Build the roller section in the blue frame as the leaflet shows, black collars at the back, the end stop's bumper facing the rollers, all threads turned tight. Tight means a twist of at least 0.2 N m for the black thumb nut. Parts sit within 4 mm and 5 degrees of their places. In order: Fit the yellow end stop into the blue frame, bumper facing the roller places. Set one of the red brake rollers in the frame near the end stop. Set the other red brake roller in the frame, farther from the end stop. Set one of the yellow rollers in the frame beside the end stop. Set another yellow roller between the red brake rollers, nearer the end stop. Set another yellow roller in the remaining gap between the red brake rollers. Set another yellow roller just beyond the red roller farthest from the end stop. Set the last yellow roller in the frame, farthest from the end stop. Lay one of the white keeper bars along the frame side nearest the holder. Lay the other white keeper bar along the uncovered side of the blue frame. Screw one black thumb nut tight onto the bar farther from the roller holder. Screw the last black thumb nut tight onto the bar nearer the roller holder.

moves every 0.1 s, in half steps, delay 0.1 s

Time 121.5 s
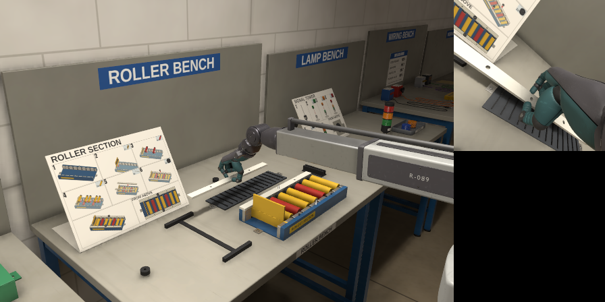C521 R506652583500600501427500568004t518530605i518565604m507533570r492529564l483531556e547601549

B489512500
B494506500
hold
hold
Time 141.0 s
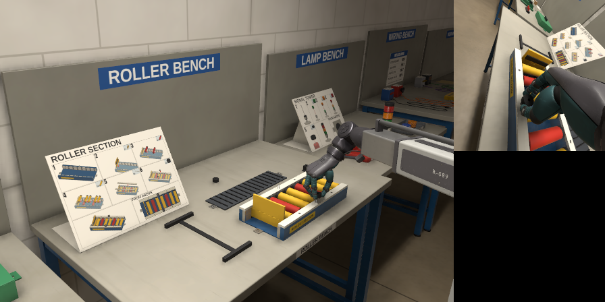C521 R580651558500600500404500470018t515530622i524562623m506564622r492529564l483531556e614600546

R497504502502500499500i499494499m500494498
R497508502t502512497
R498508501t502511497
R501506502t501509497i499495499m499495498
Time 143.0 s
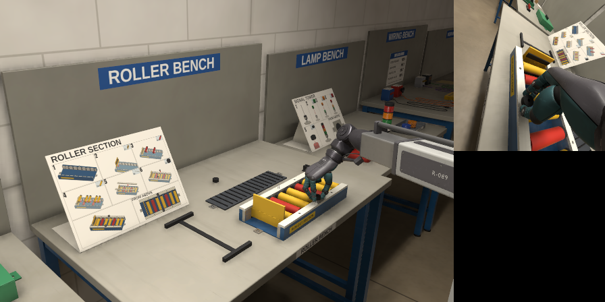C521 R580654558500600501405501470020t515528622i524562623m506564623r492530569l483531562e614602546

R498504501500540500500
R498502501500550500500
R498500501500556500500i500497499m500497499r500499498l501500500
R498500501501556502500t501507498m500496499
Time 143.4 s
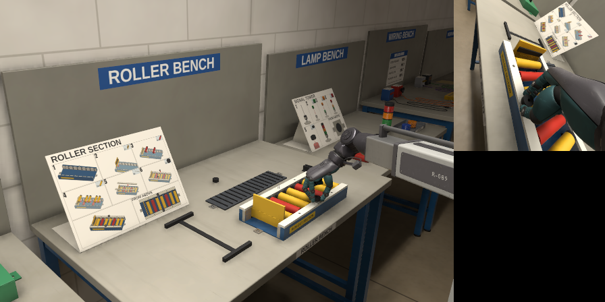C521 R579655558501600500400501499020t515529622i523562623m506564623r492530570l483531563e616603539

R498500501501556502500t502508498r500499497l501500499
R498500501502556499500t502512497i499495499m500494498r499500496l501501498
R498500501502554499500t503518494i498492498m500491496
R498500501500554500500t503519494i498491498m500490496r500500496l500500498
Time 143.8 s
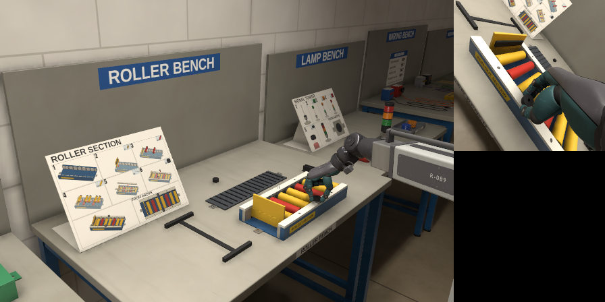C521 R579655558501600500409500542019t515529622i524562623m506564623r492529569l483531561e616602527

R498500501500556500500t503517494m500491496r500500496l500500498
R498500501500558500500t502516495i499492498m499492497r500500496
R498500501500556500500t502515495i499493498m499493497l501500499
R498500501502556499500t502513496i499494499l501500499
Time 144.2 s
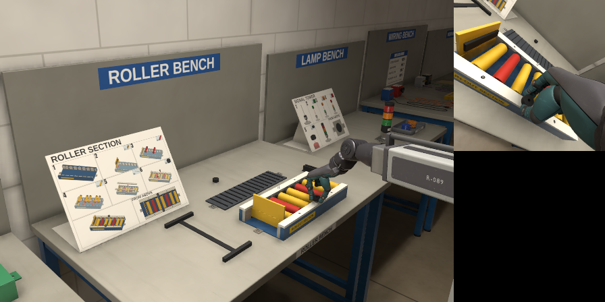C521 R579655558500600500435500576018t515530622i524562623m507564623r492529565l482531558e612602518

R498500501502556499500t503512497i499495499
R498500501500554500500t503511497m500494498
R499500503500546500500t503510497i499495499m500495498
R499500503500534500500t503508498i499497500m500496499l501500501
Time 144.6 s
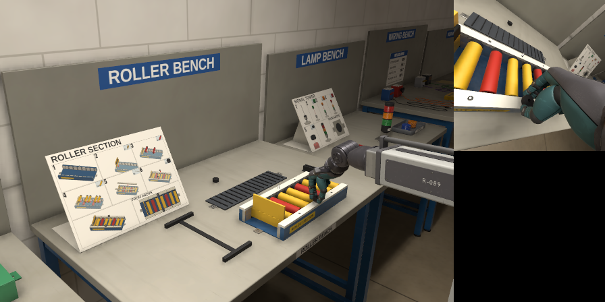C521 R579655559500600501471500596018t514529622i524561623m506564623r492529564l483531557e604602512

R498500501499520498500t503506498i499498500m500497499r499500500l501500502
Rt502505499i500499500r499500502l501500504
Rt502504499i500499500m500497499r499500504l501500506
Rt501503499m500498499r500501505l501501506
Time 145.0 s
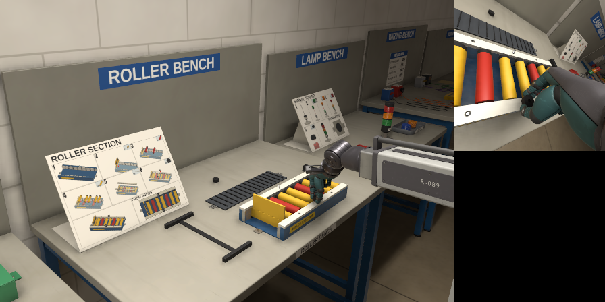C521 R579655559501600500488500599019t515529622i523562623m506565623r492529565l483531558e600602511

Rt501503499r500500503l500500502
R499498506t500501500i500499500m500499500r500500498l500500499
R499498510t500499500i500501500m500500501
R501498512500496500500m500501500l500500498
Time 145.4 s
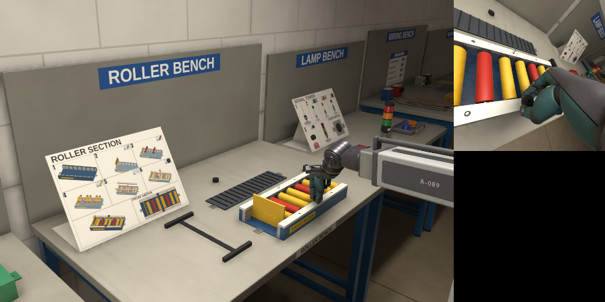C521 R579655559501600500487500599020t515528622i524562623m506565623r492530570l482531562e600602511

R500496514500494500500i500502500m500502500r500500498l500500498
R500496514500498500500t500502499i500502500m500502499
R497496514500504500500t499503499i500504500m500504500
R489498512500500500500t499502498i500509500m500507500r500500503l501500503
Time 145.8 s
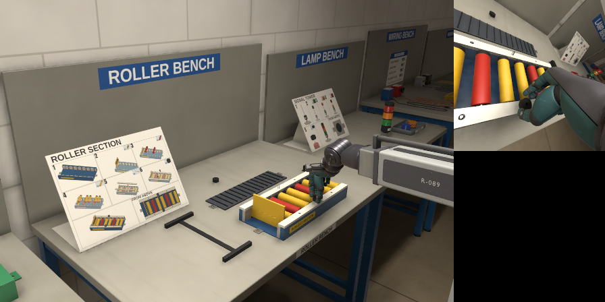C521 R579654561501600500485500599029t516520623i524563623m506566623r492529567l482531559e601602513

R482498510500494500500t499503498i500509500m500507500r500501507l501500505
R480498513500492500500t500506498r499501507l500500504
R482500519500490500500t501508498r499501507l500502508
R488500525500490500500t501511498l500502507
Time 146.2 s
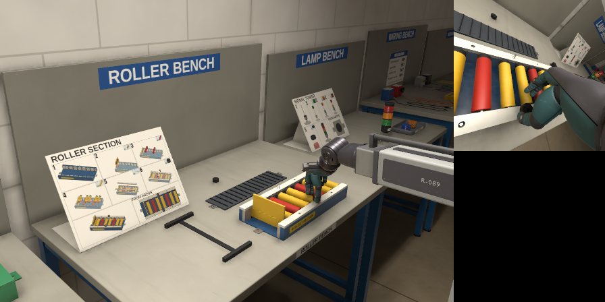C521 R576654563501600500483500599044t514514623i524572623m506573623r492530573l483530563e598602515

R496500527501490502500t500512497r500501503
R508500526500490500500t497512498
R516500520500490500500t495509498l500500502
R524500510500490500500t493505499
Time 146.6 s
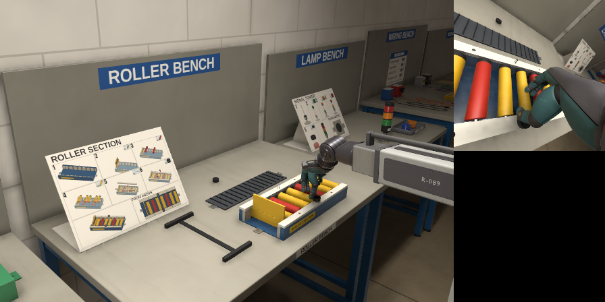C521 R575654567501600500476500597035t520523621i524573623m506574623r491531578l482532569e599602520

R526502499500490500500t493500500
R519502489500490500500t495497501
R512502482500490500500t497494502
R503502479500490500500t499492502
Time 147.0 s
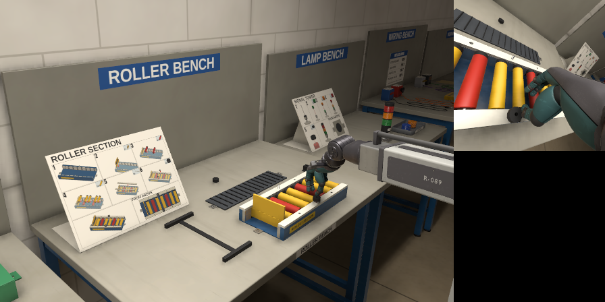C521 R579654568501600501470500595029t514530619i524573623m506574623r491531578l482532570e604602521

R495502479500490500500t502490503
R488502482500490500500t504489503
R482500483500490500500t507490503
R476500490500490500500t510494502
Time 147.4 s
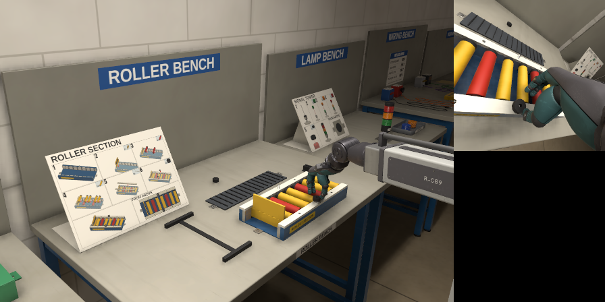C521 R580654563501600501461500592036t507522621i524573623m506574623r491531578l482532570e606602517

R473500496500492500500t511499501
R473502503498492501500t509503500
R476502511498490501500t506506499
R483500518500490500500t502506499
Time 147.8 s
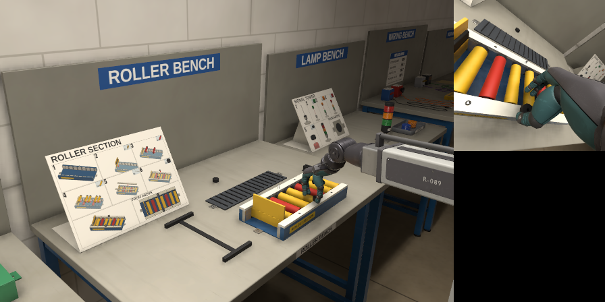C521 R575654562501600501455500589044t517514623i524573623m506574623r491531578l482532570e604602517

R491500523500492500500t500506499
R501500526500492500500t498505499
R510500522500490500500t496504499
R518500517500490500500
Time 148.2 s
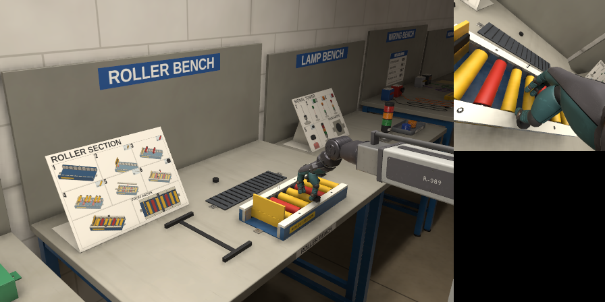C521 R573654566501600500449500586039t523519622i524573623m506574623r491531578l482532570e602602522

R524500508500490500500t492500500
R525502495500490500500t490496501
R522504485500490500500t490492501
R513504479500490500500t492488502
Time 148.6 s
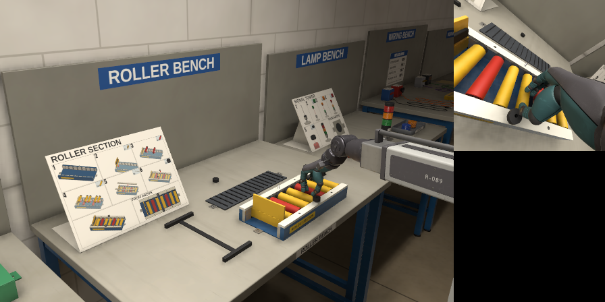C521 R577654568501600501443500582027t518531620i524573623m506574623r491531578l482532570e607601524

R505504475500490500500t496485503
R496502476500490500500t500485503
R488502479500490500500t504488502
R482502483500492500500t507493501
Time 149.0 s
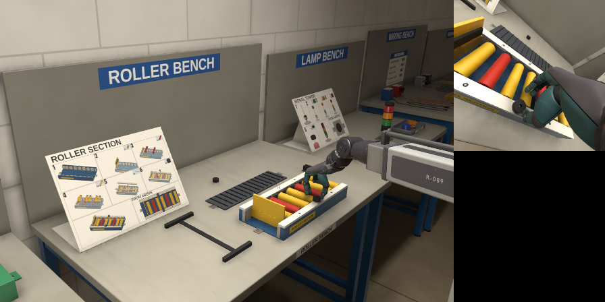C521 R578654563501600501436500577039t507520621i524573623m506574623r491531578l482532570e610602521

R479502490500492500500t509498501
R479500497498490501500t506502500
R476500504498490501500t506505500
R477500513500490500500t505508499
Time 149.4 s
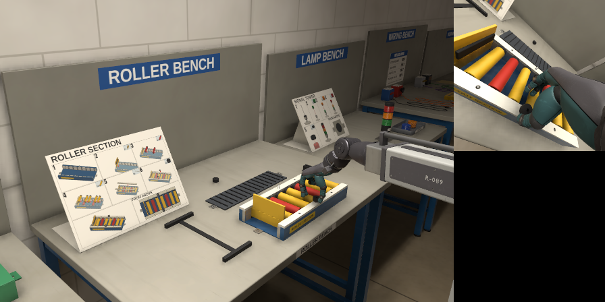C521 R574654560501600501431500572048t513511623i524573623m506574623r491531578l482532570e608602521

R482500519500490500500t502510499
R492502524500492500500t500512499
R503502527500492500500t496512498
R516500523500490500500t494509498
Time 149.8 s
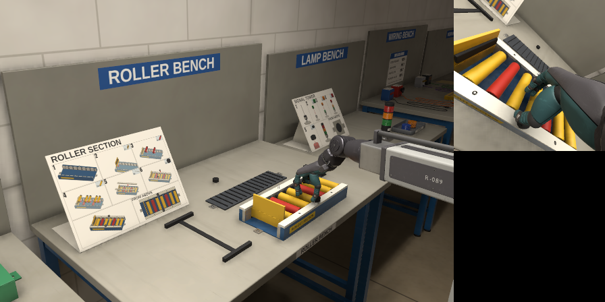C521 R571654563501600501426500567043t522516623i524573623m506574623r491531578l482532570e605602525

R523500516500490500500t492505499
R525502505500490500500t490499500
R524504493500490500500t491494502
R519504485500490500500t492490502
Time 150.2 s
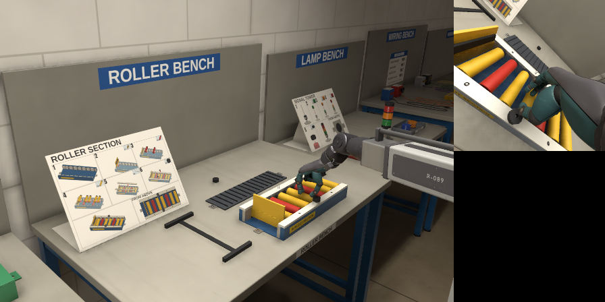C521 R574654566500600501422500562027t518532619i524573623m506574623r491531578l482532570e609602529

R513504479500490500500t496486503
R503502476500490500500t500484503
R497502478499490498500t504484503
R494502484t508489502
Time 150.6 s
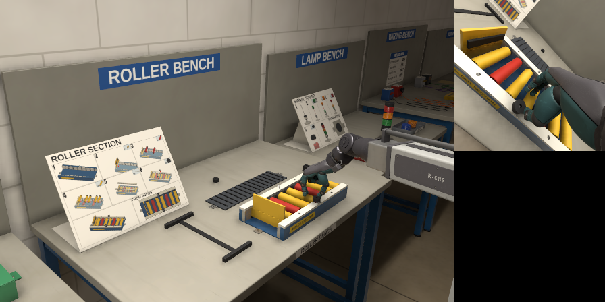C521 R577654563500600501417500556034t505524620i524573623m506574623r491531578l482532570e612602527

Rt510495502
Rt509500501
Rt506503500
Rt504505500
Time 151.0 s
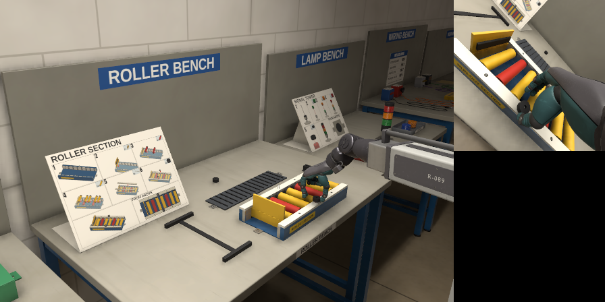C521 R576654561501600501416500554046t515513623i524573623m506574623r491531578l482532570e612602526

R494502494500496500500t502506500
R485502488500492500500t501507499
R477502491498490501500t501508499
R477500498498490501500t500508499
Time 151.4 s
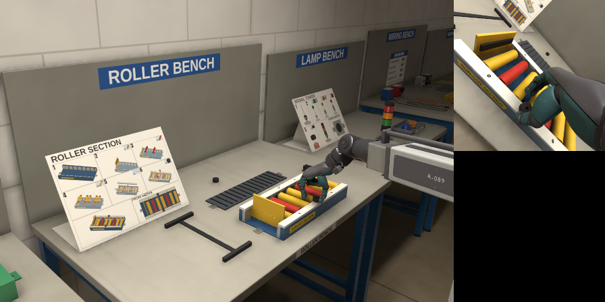C521 R575655559501600501414500551044t518515623i524573623m506574623r491531578l482532570e611602525

R478500507500492500500t499508499
R480500516500492500500t498509499
R487500523500490500500t496509498
R496500527500490500500
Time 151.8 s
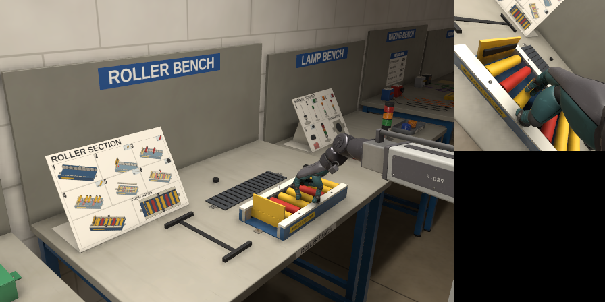C521 R570655560501600500411501545039t520520622i524573623m506574623r491531578l482532570e608602528

R508502526500490500500t493503499
R518502519500490500500t493498500
R523502509500490500500t494495501
R523502499500490500500t496492501
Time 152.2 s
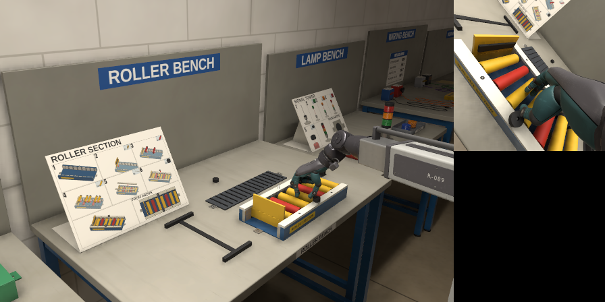C521 R571655564501600500408501538029t515530620i524573623m506574623r491531578l482532570e609602534

R522502490500490500500t498490502
R518502483500490500500t501487503
R510502479500490500500t503486503
R503502476500490500500t507488503
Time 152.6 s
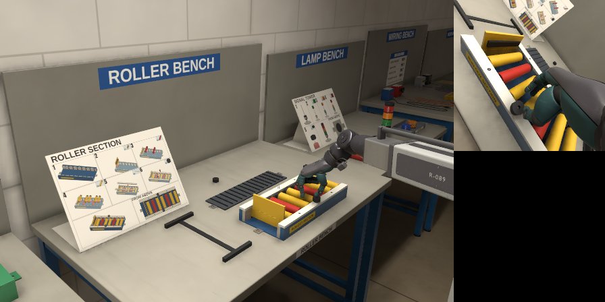C521 R575655563501600501405500531032t508527620i524573623m506574623r491531578l482532570e613602534

R494502477500492500500t510493502
R488502479498492501500t510498501
R482500483497490499500t509503500
R479500490499490498500t505506499
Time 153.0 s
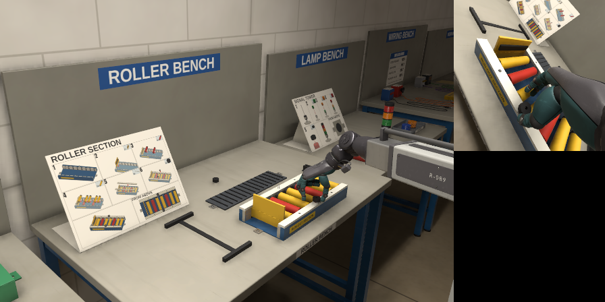C521 R575655558500600501403500524047t514511623i524573623m506574623r491531578l482532570e613602531

R477500501500492500500t502507499
R477500508500492500500t500507499
R482502517500490500500t498507499
R491502523500490500500t495508499
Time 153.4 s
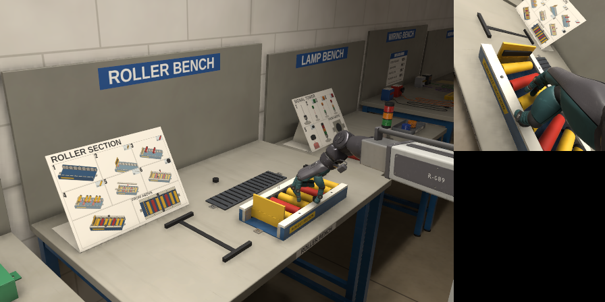C521 R570655557501600501402501517043t521515623i524573623m506574623r491531578l482532570e609602533

R501500526500490500500t493506499
R512502525500490500500t492502500
R521504517500490500500t490498500
R526504509500490500500t491493501
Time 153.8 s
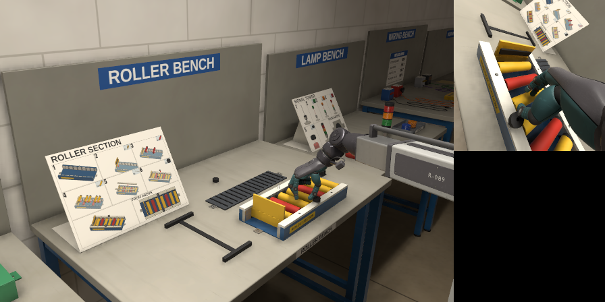C521 R570654561501600501401501510029t521529620i524573623m506574623r491531578l482532570e608602539

R525504498500490500500t492489502
R522504490500490500500t496486503
R517502482500490500500t500485503
R512502478498490501500t505486503
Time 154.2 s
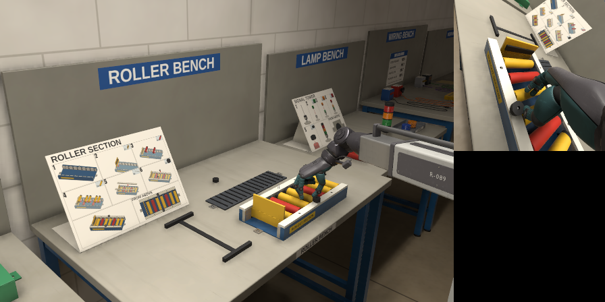C521 R574655561500600501400500503030t507528620i524573623m506574623r491531578l482532570e612602541

R503502476497492499500t508490502
R497502478499492498500t510497501
R489502481500490500500t510502500
R482502483500490500500t508505500
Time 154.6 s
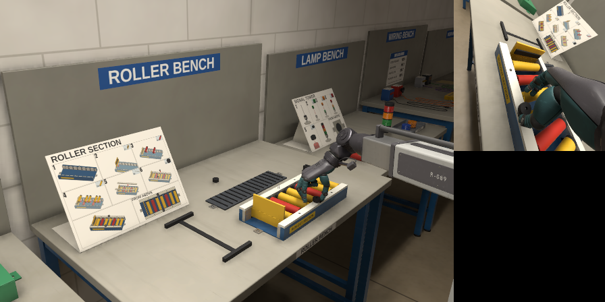C521 R575655557501600501400501496047t509512623i524573623m506574623r491531578l482532570e612602538

R477500491500492500500t506507499
R474500501498492501500t502509499
R478500510498490501500t500511498
R483500521500490500500t496512498
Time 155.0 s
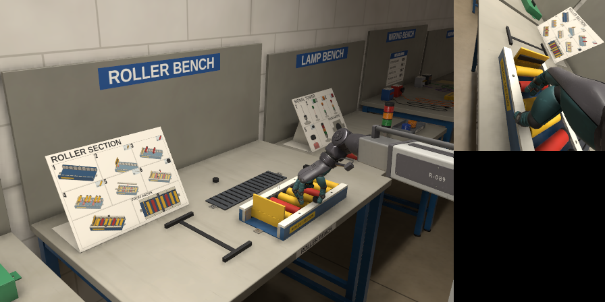C521 R571655554500600501401500488046t521512623i524573623m506574623r491531578l482532570e608603538

R490502528500490500500t494510499
R498502533500490500500t489508499
R511504531500490500500t490501500
R524504525500490500500t491497501
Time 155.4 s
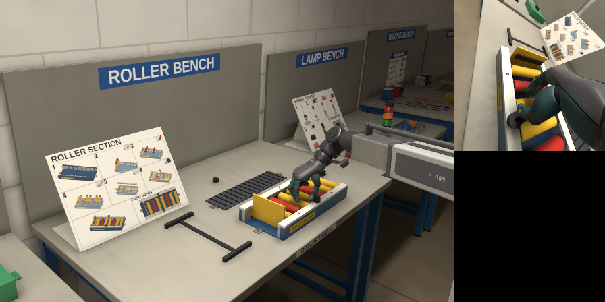C521 R569655559500600501402500481031t520528620i524573623m506574623r491531578l482532570e606602545

R532502515500490500500t496495501
R536500500500490500500t500495501
R535500484500490500500
R529500475500492500500t502498501
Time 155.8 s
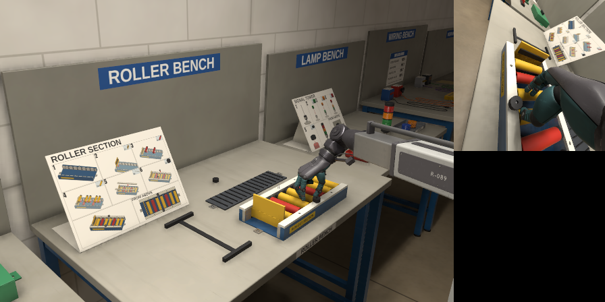C521 R575655562500600501403500474035t513523621i524573623m506574623r491531578l482532570e610603549

R515500483
R504500495499498498500
hold
hold
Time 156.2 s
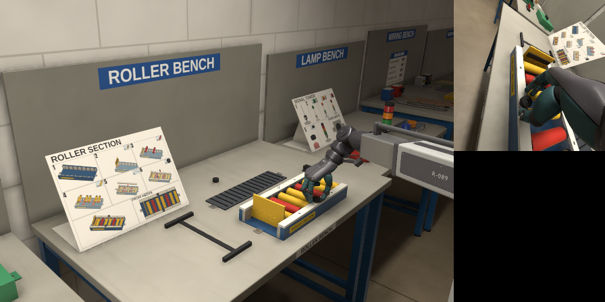C521 R579655558500600501405500470037t515521622i524573623m506574623r491531578l482532570e614603546

Rt500504500i500495500m500497500
R498502501t500506500i500494500m500495500
Ri500493500
R497502499t500505500i500493500m500495500
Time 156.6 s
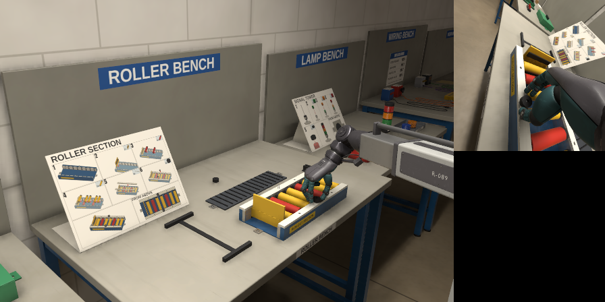C521 R579655558500600501405500470031t515524622i524570623m506571623r491531578l482532570e613603547

R500502500500504500500t500500499i500494499m500495500
R500502500500508500500i500494499m500495500
R498500501500510500500i500495499m500495500
R498500501500514500500t501500500i500502500m500495500
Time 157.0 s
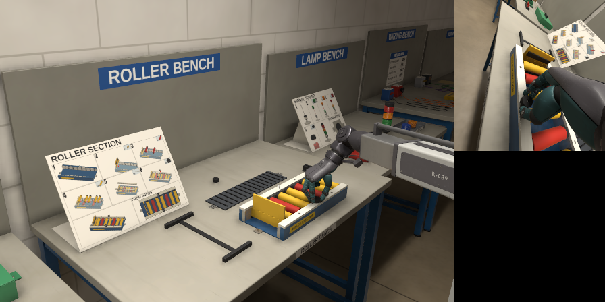C521 R579655558500600501404500473023t514526622i524563623m506565623r491531578l482532570e614603546

R498500501500520500500t501500500m500495500
R500500500500524500500m500495500
R501500502500534500500t502512497i499495499m500495498r500499498l500500499
R499500503500544500500t502522493i498490498m499491495r500499496l501499497
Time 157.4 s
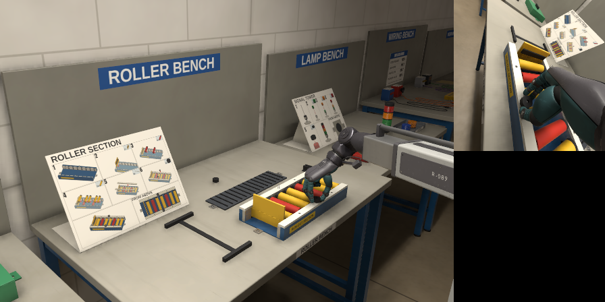C521 R579655558500600500401500487023t514524622i524564623m506561624r491531578l482532570e615603542

R498500501500548500500t504530488i498485496m499486492l502499496
R498500501503548501500t505531487i498486496m499483491r500499496l502500496
R498500501503546501500t505523492i499492498m499487494r500499496l502500496
R499498503500548500500t507525490i498492497m499485493r500499496l501499496
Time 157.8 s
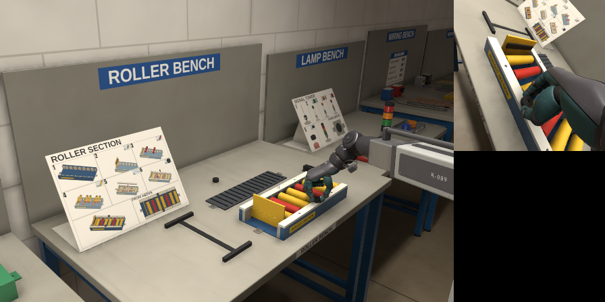C521 R579656558500600500402500521017t512528621i524559622m506562623r491530575l483531566e616603533

R501500504500548500500t509529488i498491497m499483492r500499496l501499496
R499500503502548499500t510532486i498489496m499481490r500499496l500499496
R499498503502548499500r500499496
R499498503500548500500t510531486r500499496l500500498
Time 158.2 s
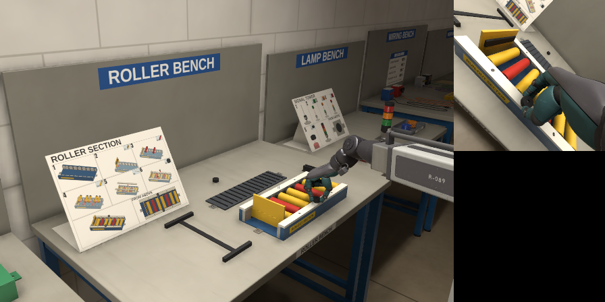C521 R579656558501600501416500555017t511528621i524559622m508562623r492529571l484530561e614603524

R499500503501548502500t508524491i498492498m499485493r500499496l501501498
R499500503501548502500t507522492i498493498m499486494r500500496
R501498502500548500500t507525490i498491498m499484493r500500496l500501499
R501500502500548500500t508528488i498489497m498482492
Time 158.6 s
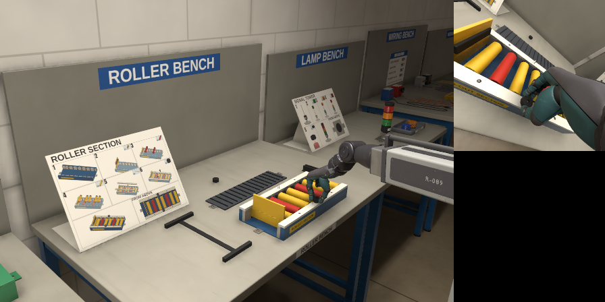C521 R579656559500600501441499581018t513528621i524560622m507562623r492528567l484531557e610603516

R501500502500548500500t509531486i497487496m498480490
R501500502500548500500r500501497
R501500502500540500500m497479489
R501498502499530498500
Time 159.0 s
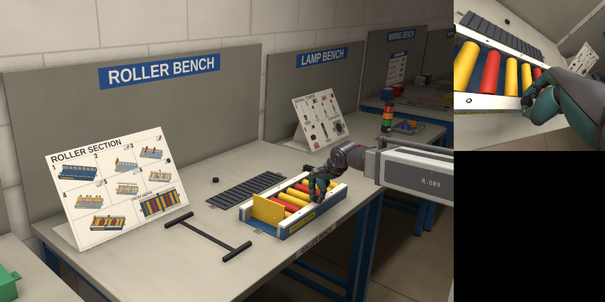C521 R579656559500600501474499596017t512529621i524559622m509563623r492528565l483531556e604603512

R501498502499516498500
Rt513531485i498489496m495478488
R503500501500502500500
hold
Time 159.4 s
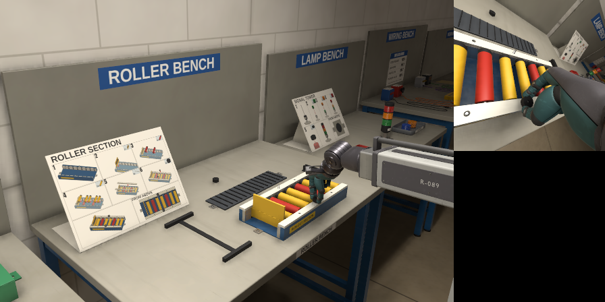C521 R579655559501600501486499599017t511529621i524558622m509563623r492529564l483531556e600603511

Rt513531486m500481490
R499498503500502500500
R499498503500510500500t512530486i496487495m502483491
R499498503500520500500
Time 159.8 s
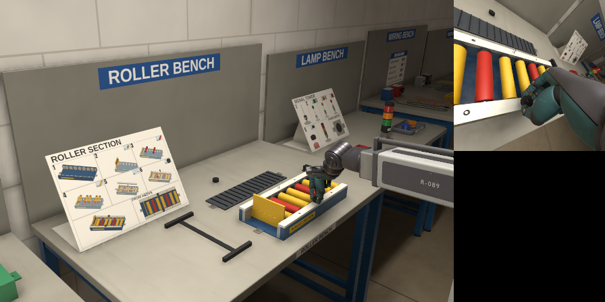C521 R579655559501600501487499599015t513530621i525559622m504561622r492529564l483531556e601603511

R499498503500530500500
R498500501498538501500m497480490
R496500501498540501500
R496498501500540500500
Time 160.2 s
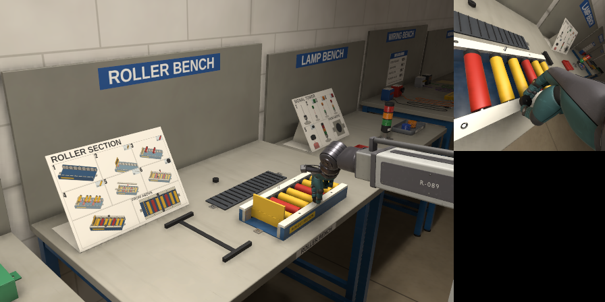C521 R580655559500600501507499600017t513529621i523561622m510562622r492529564l483531556e596603511

R496500501500540500500
R497500502499540498500t515531486m495479489
R497498502499534498500t517531485
R496498501500524500500
